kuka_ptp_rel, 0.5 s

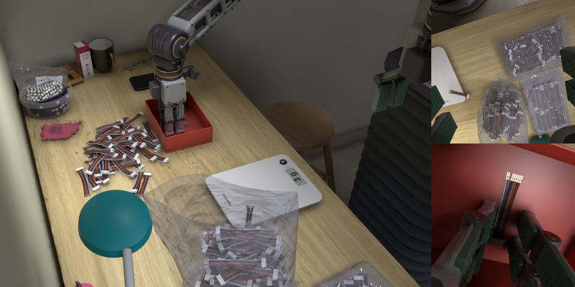R joints 84 50 -99 77 -91 75 -151, 654 -358 775, 1 -1 -100, 3 100 0, 25. L joints 118 55 -95 110 111 -102 56, 487 220 1104, 0 0 -100, 0 100 0, 112. Torso joints 266. Camera 960 575 1496, -33 -71 -63, -91 41 1

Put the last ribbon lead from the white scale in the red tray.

R: PTP_REL {A1 4.90, A2 -0.21, A3 2.72, A4 4.94, A5 1.33, A6 6.96, A7 -4.80}
R: GRIP(36.1)
L: PTP_REL {A1 -0.01, A2 0.06, A3 0.00, A4 0.02, A5 -0.01, A6 0.00, A7 -0.03}
